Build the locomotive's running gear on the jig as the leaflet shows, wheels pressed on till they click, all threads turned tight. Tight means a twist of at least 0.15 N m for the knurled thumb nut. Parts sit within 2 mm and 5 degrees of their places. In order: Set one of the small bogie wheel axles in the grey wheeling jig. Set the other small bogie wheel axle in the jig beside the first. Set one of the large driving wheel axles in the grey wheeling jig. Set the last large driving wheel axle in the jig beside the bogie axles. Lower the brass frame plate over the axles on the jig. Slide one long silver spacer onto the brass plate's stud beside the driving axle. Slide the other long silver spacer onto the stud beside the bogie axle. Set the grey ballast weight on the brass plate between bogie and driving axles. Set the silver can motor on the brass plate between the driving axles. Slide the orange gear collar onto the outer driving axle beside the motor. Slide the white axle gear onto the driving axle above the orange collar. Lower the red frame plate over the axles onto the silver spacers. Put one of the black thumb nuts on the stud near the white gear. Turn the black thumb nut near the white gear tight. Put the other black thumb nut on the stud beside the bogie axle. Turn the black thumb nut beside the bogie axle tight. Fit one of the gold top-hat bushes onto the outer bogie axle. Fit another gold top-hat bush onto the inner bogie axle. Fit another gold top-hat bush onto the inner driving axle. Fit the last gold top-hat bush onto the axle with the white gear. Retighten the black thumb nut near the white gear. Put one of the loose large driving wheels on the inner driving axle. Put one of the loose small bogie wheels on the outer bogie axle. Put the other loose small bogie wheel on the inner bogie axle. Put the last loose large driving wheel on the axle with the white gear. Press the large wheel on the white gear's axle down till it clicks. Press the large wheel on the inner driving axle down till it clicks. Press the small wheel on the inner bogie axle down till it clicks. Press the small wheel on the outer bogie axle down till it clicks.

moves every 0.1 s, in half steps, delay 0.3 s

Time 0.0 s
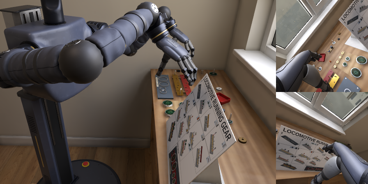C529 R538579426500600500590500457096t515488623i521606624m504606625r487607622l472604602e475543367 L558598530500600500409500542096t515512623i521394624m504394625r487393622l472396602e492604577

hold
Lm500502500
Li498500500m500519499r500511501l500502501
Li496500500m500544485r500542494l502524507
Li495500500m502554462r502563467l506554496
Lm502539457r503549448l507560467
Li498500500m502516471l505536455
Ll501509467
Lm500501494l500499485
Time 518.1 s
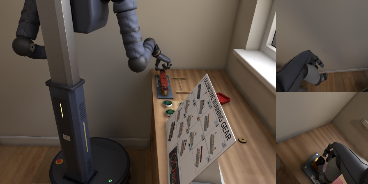C529 R545648596500600500596500529019t517523606i517570607m507543574r490540566l478540558e505600509 L374664604500600500539500408010t515471624i515436626m506456574r490460566l478461559e371581509

R500486452502500494500l501499501e502486448
R500506450502500494500
R500526462502500496500
R502532480
R502530492
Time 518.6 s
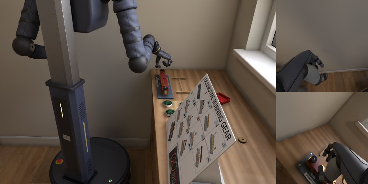C529 R545642589503600501596497529019t517523606i517570607m507543574r490540566l479539560e505598502 L374664604500600500539500408010t515471624i515436626m506456574r490460566l478461559e371581509

R500520500
hold
R500502500
hold
hold
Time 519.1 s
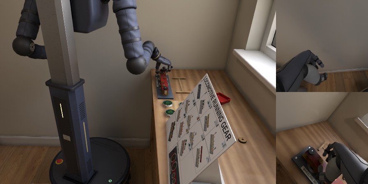C529 R546649584505600501596495529019t517523606i517570607m507543574r490540566l479539560e503597496 L374664604500600500539500408010t515471624i515436626m506456574r490460566l478461559e371581509

Rt501505500i501495500
hold
Ri500495500
R498500500t500502500i500495500
Ri500495500
Rt500502500i501495500
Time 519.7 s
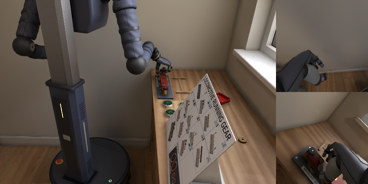C529 R546649584505600501596495529013t517527606i518566607m507543574r490540566l479539560e503597496 L374664604500600500539500408010t515471624i515436626m506456574r490460566l478461559e371581509

Rt500503500i501495500
Rt500504500i500501500
Rt500504500i500501500
Rt500504500
Rt500503500
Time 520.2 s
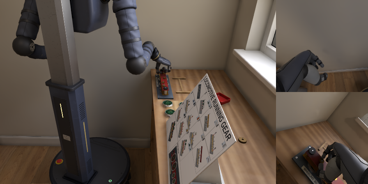C529 R545649584505600501596495529007t518530607i518561608m507543574r490540566l479539560e503597496 L374664604500600500539500408010t515471624i515436626m506456574r490460566l478461559e371581509

Rt500501500
Rt500500499i500497499r500500499l500500499
Rt500502498i500495498m500500497r500500497l500500497
Rl501500497
Rm500500497r500500497
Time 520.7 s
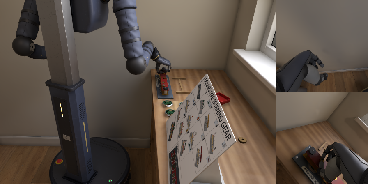C529 R545649584505600501596495529003t518534607i518562608m507543574r490540566l479539560e503597496 L374664604500600500539500408010t515471624i515436626m506456574r490460566l478461559e371581509

R500500498m500500497r500500497l501501497
Rm500500497
Rm500500497r500500497l500500498
Rm500500497r500501497l500501498
hold
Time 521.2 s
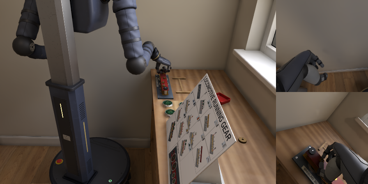C529 R545649584505600501596495529004t517534606i518561608m507543570r490540562l479539556e503597496 L374664604500600500539500408010t515471624i515436626m506456574r490460566l478461559e371581509

R500498500
Rm500501498r500501499l500501499
R500498502
hold
R500498502
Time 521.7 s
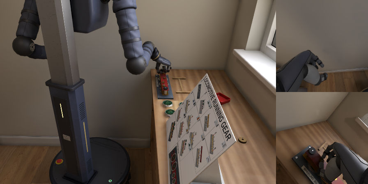C529 R545649584505600501596495529004t518534606i518561608m507543566r490541559l479541553e503597496 L374664604500600500539500408010t515471624i515436626m506456574r490460566l478461559e371581509

hold
R500500502
hold
hold
hold
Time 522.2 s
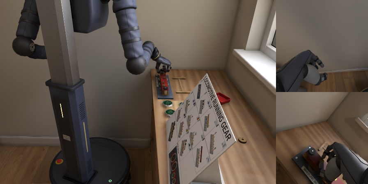C529 R545649584505600501596495529004t517533606i518561608m507544564r490542558l478542552e503597496 L374664604500600500539500408010t515471624i515436626m506456574r490460566l478461559e371581509

R498500500
R498500498
R498500496
R500500494
R500500494
R498500494
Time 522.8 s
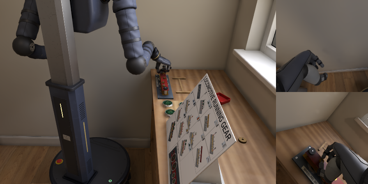C529 R545649584505600502596495529004t517533606i518561608m507544564r490542558l478542552e503597496 L374664604500600500539500408010t515471624i515436626m506456574r490460566l478461559e371581509

Ri501496498r500501499
Rt500503499
hold
hold
R498500502t500501499i500498499
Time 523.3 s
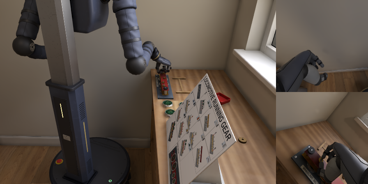C529 R545648583505600502596495529003t517534606i518561608m507544564r490542558l478542552e503597495 L374664604500600500539500408010t515471624i515436626m506456574r490460566l478461559e371581509

R498502506t500499500i500499500
Rt500498500i500501500
Rt500497500i500503500
R500500500t500496501i500504500
R502498500t500492501i499508500m500499503r500500502l500500502
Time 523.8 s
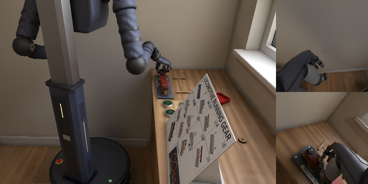C529 R545649583505600501596495528004t517534606i518561608m507544564r490543557l478542552e503597496 L374664604500600500539500408010t515471624i515436626m506456574r490460566l478461559e371581509

R502490500t500492502i499507500m500499506r500498503l500498504
R500480502t499494500m500500506r500497504l500499503
R498470512m500500506r500498504l501498504
R498466524498498502500t500499499r500499503l501499504
R496480540498500504500m500500503r500500502
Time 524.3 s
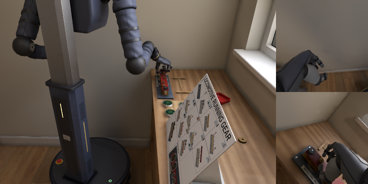C529 R545648584505600501596495529016t517525607i517569608m507543567r490542559l478541554e503597496 L374664604500600500539500408010t515471624i515436626m506456574r490460566l478461559e371581509

R496496552498500506500r500500502e512510552
R498516546
R498530530498500504500r500500502
R498530514500500502500r500501501
R498522504
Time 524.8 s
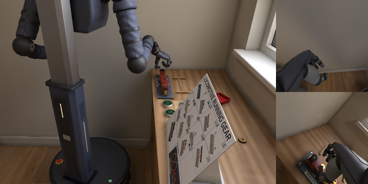C529 R544642592502600500596498529019t517523607i517571608m507543574r490540564l479539559e505599504 L374664604500600500539500408010t515471624i515436626m506456574r490460566l478461559e371581509

R500512500
hold
hold
R500500500
Rt500504500i500495500
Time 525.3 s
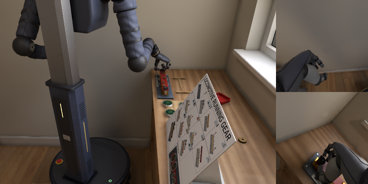C529 R544649596501600500596500529019t517523607i517571608m507544574r490540566l479539559e504600509 L374664604500600500539500408010t515471624i515436626m506456574r490460566l478461559e371581509

Rt500505500
Ri501494500
R502500500i501494500
Rt500502500i500499499
Rt501502500i500501499
Rt500500499i500496498
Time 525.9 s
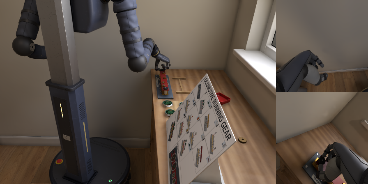C529 R544649596501600500596499529013t517527607i517566608m507543574r490540566l479539559e505600509 L374664604500600500539500408010t515471624i515436626m506456574r490460566l478461559e371581509

Rt501505497i502490496m500500497r500500498l500500498
Rr500500497
Ri501493497m500500497l501500497
R498500500m500500497r500500497
Rm500500497r500500497l501501498
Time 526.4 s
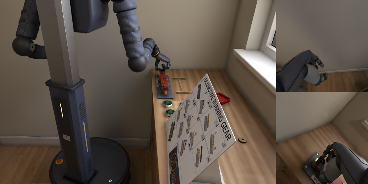C529 R545649596501600500596499529010t517528606i518563608m507544572r490540564l479539558e505600509 L374664604500600500539500408010t515471624i515436626m506456574r490460566l478461559e371581509

R498502498t501506497i502491496m500500497l500500498
Rt501507497i502489495m500500497r499500497l500500498
R500502496t501508496i502488494m500500497l500500498
Rt501510495i502487493m500500497r500501497l500501498
Rt501511495i503485493m500500497l500501498
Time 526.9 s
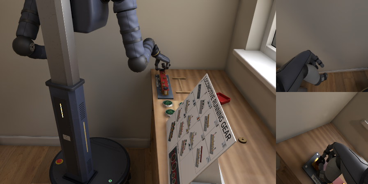C529 R544649596501600500596499529009t517529606i518564608m507544568r491540560l479539555e505600508 L374664604500600500539500408010t515471624i515436626m506456574r490460566l478461559e371581509

Rm500501498
Rr499501499l500501499
R498502498i501486492
hold
Rr500502499
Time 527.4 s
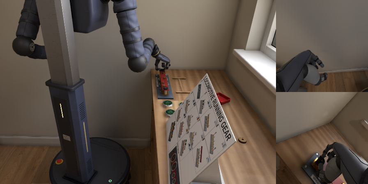C529 R545649595501600500596499529009t519529606i519563608m507544563r490541557l479541552e505600508 L374664604500600500539500408010t515471624i515436626m506456574r490460566l478461559e371581509

R500502496
hold
R502502494
hold
hold
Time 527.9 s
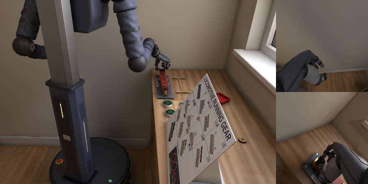C529 R544649596501600500596499529010t517529607i518563608m507545563r490543556l478541551e505600508 L374664604500600500539500408010t515471624i515436626m506456574r490460566l478461559e371581509

R502502498
R502502500
hold
R502502502
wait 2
R500500500500500500500
hold
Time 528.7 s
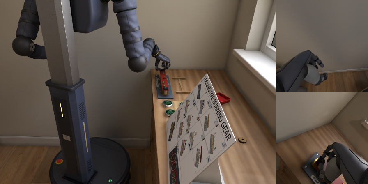C529 R545649596500600500596500529010t517529606i518563608m507545563r490543556l478541551e505600508 L374664604500600500539500408010t515471624i515436626m506456574r490460566l478461559e371581509

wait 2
Rt501507497i502491495
Rt500501499i500498499
Rt500499500i500501500
Rt500497500i500503500
Rt500495501i500504500
Rt499494500i499506500m500500502r500499501l500499501
Rt499497500i499504500m500499506r500499502l500499504
Rm500498507r500498506l500499503
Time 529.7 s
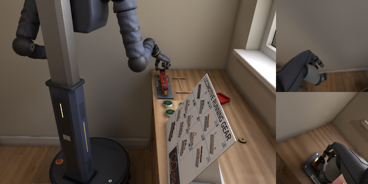C529 R545649596500600500596500529012t517528606i518565608m507545563r490543556l478541551e505600508 L374664604500600500539500408010t515471624i515436626m506456574r490460566l478461559e371581509

Rt500501500m500499507r500499504l501499506
Rm500500505r500497504l501499504
Rr500498503l501499504
Rr500499503
hold
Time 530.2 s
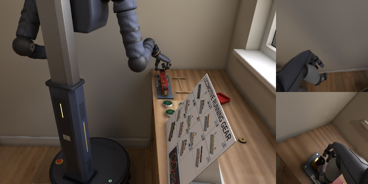C529 R545649596500600500596500529018t516523607i517570608m507543571r490541561l478540556e505600508 L374664604500600500539500408010t515471624i515436626m506456574r490460566l478461559e371581509

R500496500m499500501r500501502
R502488500
R502474500
R500456500
R500450502i500500499
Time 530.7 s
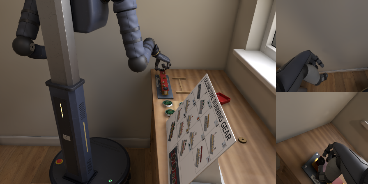C529 R545648596500600500596500529018t517524607i517570608m506543574r490540565l479539560e505600508 L374664604500600500539500408010t515471624i515436626m506456574r490460566l478461559e371581509

R500460500
R500476500
R500490500
hold
hold
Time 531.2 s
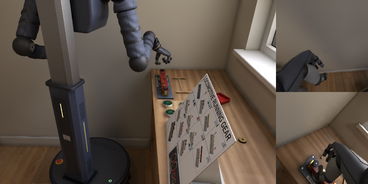C529 R545638596500600500596500529018t517524607i517570607m506543574r490540566l479539560e506600509 L374664604500600500539500408010t515471624i515436626m506456574r490460566l478461559e371581509

R500500500i500500501
Rt501496507i499506509
Rt502484515i498518516
Rt499472516i498529514
Rt499471508i500523506
Rt498481501i501514499
Rt499491499
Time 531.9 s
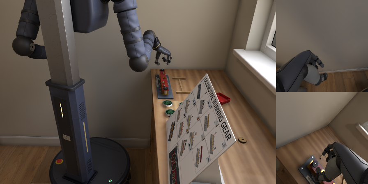C529 R545637596500600500596500529036t518513619i515585622m506543574r490540566l479539560e506600509 L374664604500600500539500408010t515471624i515436626m506456574r490460566l478461559e371581509

hold
Rt499499500
hold
R500500490500504500500t500508501i500485502
R500500474500510500500t500513502i500483502
R500500450500516500500t500514501i500492501
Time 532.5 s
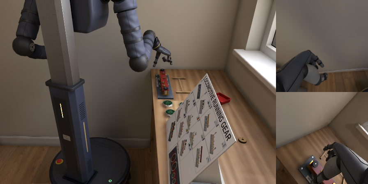C529 R545637596500600500596500529071t516488623i515605624m506543574r490540566l479539560e506600509 L374664604500600500539500408010t515471624i515436626m506456574r490460566l478461559e371581509

R500500422500524500500i500496500e478494446
R500502404500530500500e472490436
R502502396500534500500t500498499i500499500e464486434
R500502394500536502500t500503500i500492500m500500499r500500499l500500499e458484436
R500502394500534500500t500502500i500499500m501500500r500500501l500501500e456480438
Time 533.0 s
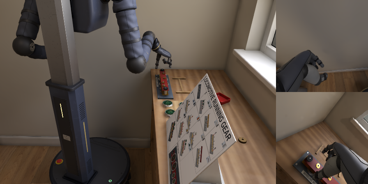C529 R545637585500600500598500518048t515504626i515591626m506543574r490540566l479539560e503599502 L374664604500600500539500408010t515471624i515436626m506456574r490460566l478461559e371581509

R500502396498534500500t500508500i500493500m500500499r500500499l500500499e456478440
R500502396498534500500t499500500i500504500m500500501r500500501l500500501e460474442
R502502394500534500500e480464434
R500502394500534500500e482460436
R502502394498534500500e472460444
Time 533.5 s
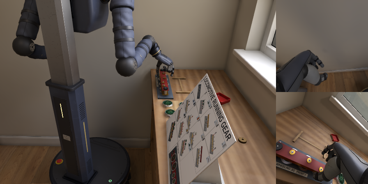C529 R545637556500600500599500485042t515507625i515585626m506543574r490540566l479539559e491594484 L374664604500600500539500408010t515471624i515436626m506456574r490460566l478461559e371581509

R500502396498534500500e482454444
R500502396500534500500e482452446
R500502394500534500500e478454452
R500504394500534500500e482450454
R502504396498534500500e480454462
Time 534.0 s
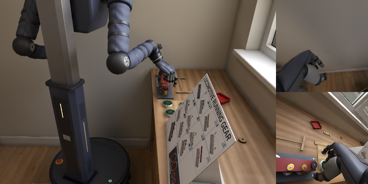C529 R545638527500600500589500454045t515505625i515589626m506543575r490540566l478539560e485583467 L374664604500600500539500408010t515471624i515436626m506456574r490460566l478461559e371581509

R502514400498534502500e470468478
R500528408500534502500e466482490
R500536430500528500500e476498500
R500538466498520500500e488514512
R500530490498512500500e496518514
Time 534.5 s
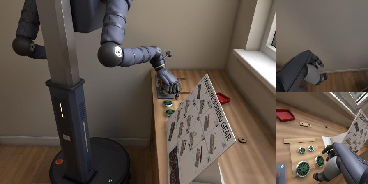C529 R545640499500600500570500428045t515505625i515589626m506543575r490540566l478539560e478571456 L374664604500600500539500408010t515471624i515436626m506456574r490460566l478461559e371581509

R500514500
hold
hold
hold
R504508500
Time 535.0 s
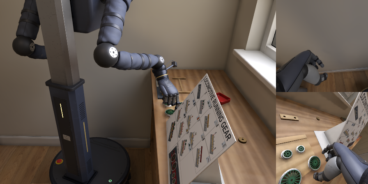C529 R545648489500600500557500418045t515505625i515589626m506543575r490540566l478539560e475572458 L374664604500600500539500408010t515471624i515436626m506456574r490460566l478461559e371581509

R506516500
R506528500500498498500
R504536500
R502532500
R502522500
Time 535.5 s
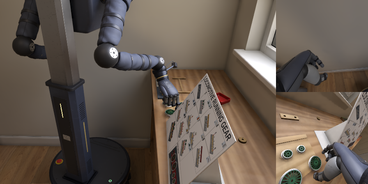C529 R546649489500600500557500418045t515505625i515589626m506543575r490540566l478539560e475573458 L374664604500600500539500408010t515471624i515436626m506456574r490460566l478461559e371581509

hold
hold
hold
R498500500t501502500i500496500
hold
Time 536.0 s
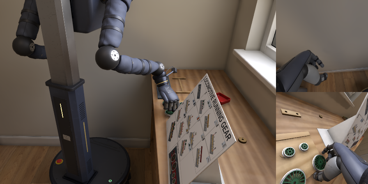C529 R547656489500600500558500418045t515505625i515589626m506543575r490540566l478539560e476576461 L374664604500600500539500408010t515471624i515436626m506456574r490460566l478461559e371581509

R500500500i500496500
Rt500503500i500496500
Ri500496500
Ri500496500
Rt500503500i500496500
Ri500495500
Rt500503500i500495500
Rt500503500i499500500
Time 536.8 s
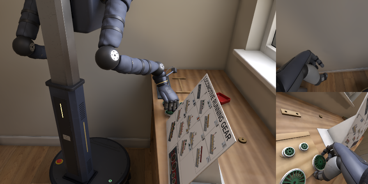C529 R547656489500600500558500418038t515509625i515581626m506543575r490540566l478539560e476576461 L374664604500600500539500408010t515471624i515436626m506456574r490460566l478461559e371581509

Ri500496499m500500499r500500499l501500499
Rt501507499i501492498m500500497r500500497l501500498
Rt501510499i502487498l501500497
Rt500511499i501489499m500500497r500500497
Rt500513499i501488499m500500497r500500497l501500497
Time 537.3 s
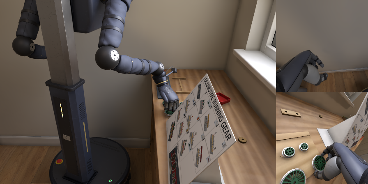C529 R547656489500600500558500418034t515511625i515578626m506543575r490540566l479539560e476576461 L374664604500600500539500408010t515471624i515436626m506456574r490460566l478461559e371581509

Rm500500497r500500497
Rm500500497r500500497l500500498
Rm500500497r500500497l500500498
hold
R500498500m500500497r500501498l500501498
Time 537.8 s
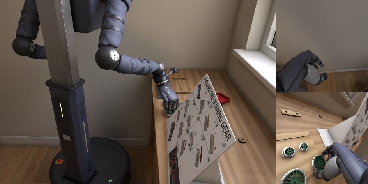C529 R547656489500600500558500418032t515512625i515575626m506543569r490540561l480539555e476576461 L374664604500600500539500408010t515471624i515436626m506456574r490460566l478461559e371581509

R500492500
R500482500e502490490
R500474500m500501498r499501499l500501499e502486488
R500456508500492500500e502480482
R500432522500480500500e504468472
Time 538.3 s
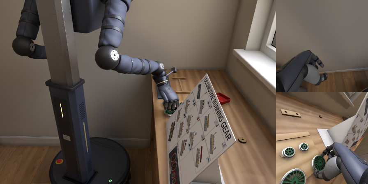C529 R547655489500600500558500418032t515512625i515575626m506543565r491540558l479540553e476576460 L374664604500600500539500408010t515471624i515436626m506456574r490460566l478461559e371581509

R498428548500470500500m500501499r500501499l500501499e514472476
R498448580500466500500e528496494
R498470600500466500500e540520512
R500486608500466502500e548534524
R500492608500466502500e552538530
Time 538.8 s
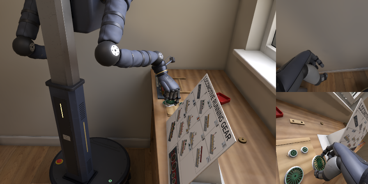C529 R546641494501600500568499427033t515512625i515575626m506545563r490541557l478541551e477570455 L374664604500600500539500408010t515471624i515436626m506456574r490460566l478461559e371581509

R498494608500466500500e552538536
R498494608502466500500e552538542
R498496608502466500500e552538548
R498496608500466500500e552538554
R500496608500466500500e552536558
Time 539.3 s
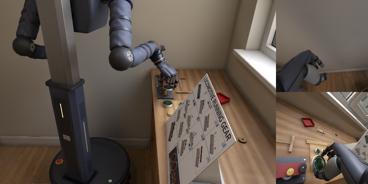C529 R546637523500600500588500452033t515512625i515575626m506545562r490542556l478542551e490578462 L374664604500600500539500408010t515471624i515436626m506456574r490460566l478461559e371581509

R500496606500466500500e548532560
R498494602500466502500e544528562
R498494588502472502500e536520554
R498496562502480500500
R498498536502488500500
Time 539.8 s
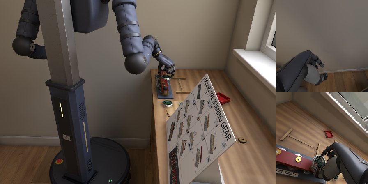C529 R546636552501600499599499483033t515512625i515575626m506545562r490542556l478542551e504588477 L374664604500600500539500408010t515471624i515436626m506456574r490460566l478461559e371581509

R500500514
hold
hold
R500506498
R500514498500500498500
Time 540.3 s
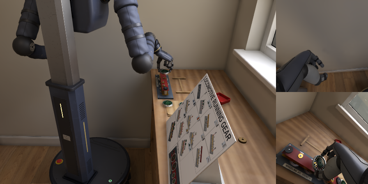C529 R546635567500600500600500499033t515512625i515575626m506545562r490542556l478542551e510592487 L374664604500600500539500408010t515471624i515436626m506456574r490460566l478461559e371581509

R500524498
R500530500500500498500
R500526500500500498500
R500518500
R500508500
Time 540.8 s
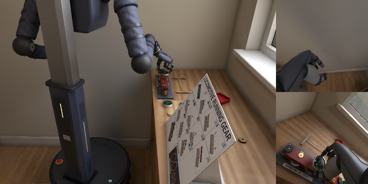C529 R546638567501600500600499499033t515512625i515575626m506545562r490542556l478542551e509592486 L374664604500600500539500408010t515471624i515436626m506456574r490460566l478461559e371581509

hold
hold
R500500500
R500504500
R500506500
R500506500
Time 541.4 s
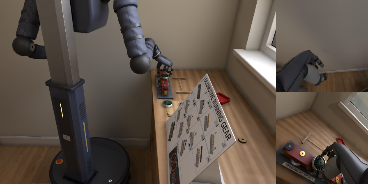C529 R546642567502600500600498499033t515512625i515575626m506545562r490542556l478542551e508592486 L374664604500600500539500408010t515471624i515436626m506456574r490460566l478461559e371581509

R500504500
R500504500
R500504500
hold
hold
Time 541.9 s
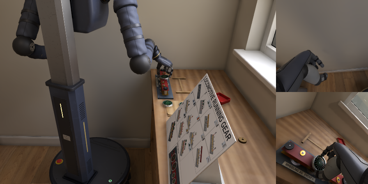C529 R546644567502600500600498499033t515512625i515575626m506545562r490542556l478542551e508592487 L374664604500600500539500408010t515471624i515436626m506456574r490460566l478461559e371581509

Rt500506499i500494499
Rt500499500i500499500
Rt500498500i500501500
Rt500498500i500503500
Rt500497500i500504500
Rt500494500i500509500m500499503r500499502l500499501
Rt500496500m500499506r500497503l500500503
Rt500501500m500500506r500499506l500499504
